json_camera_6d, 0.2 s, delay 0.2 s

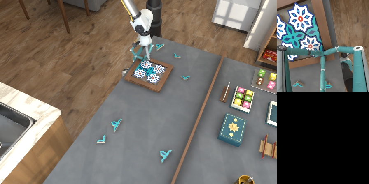R 32 -184 1388, 0 67 75, -32 -71 63, 10, tips 0 -12 167, 10 5 167, -9 6 167. Base. Camera 967, 0 -63 -78
{"arm": {"position": [0.032, -0.184, 1.388], "rotation": [-0.948, 0.238, -0.214, -0.320, -0.707, 0.631], "gripper": 0.010, "thumb": [0.000, -0.012, 0.167], "index": [0.010, 0.005, 0.167], "middle": [-0.009, 0.006, 0.167]}, "base": [0.000, 0.000, 0.000]}

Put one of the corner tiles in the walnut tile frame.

{"arm": {"position": [0.033, -0.194, 1.376], "rotation": [-0.947, 0.237, -0.215, -0.320, -0.704, 0.634], "gripper": 0.019, "thumb": [0.000, -0.018, 0.167], "index": [0.015, 0.008, 0.168], "middle": [-0.015, 0.009, 0.167]}, "base": [0.000, 0.000, 0.000]}
